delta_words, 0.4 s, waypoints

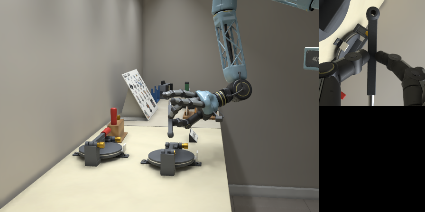R 55 279 1329, -90 33 -28, -15 -85 -51, 9, tips 0 -16 175, 30 108 170, 0 15 177, -30 95 176. Camera 1345, 0 17 99, 100 0 0

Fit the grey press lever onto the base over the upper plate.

R left 6 down 20 near 54 tipnear 8 cw 2 tipleft 8 close 9t500530484i500500500m500453470
